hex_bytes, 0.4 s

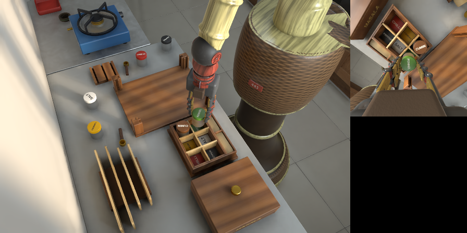R 84 798 586, 0 100 0, -93 0 36, 46. Base. Camera 917, 0 82 58, 100 0 0

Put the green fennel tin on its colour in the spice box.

800801962800800800B9B800800800
